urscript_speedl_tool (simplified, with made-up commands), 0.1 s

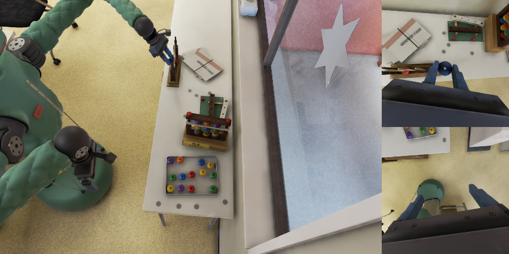R -293 836 306, 0 100 0, 10 0 -100, 110. L -80 1008 966, 54 82 -18, -30 0 -95, 32. Base. Camera 1221, 2 87 49, 100 -3 0

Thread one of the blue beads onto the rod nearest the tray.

right: speedl(in_tool([0.000, 0.000, 0.000, 0.00, 0.00, 0.00]), a=5)
right: rq_move(0)
left: speedl(in_tool([-0.030, -0.187, -0.015, 0.00, 0.00, 0.00]), a=5)
left: rq_move(255)
set_base([0.000, 0.000, 0.00])
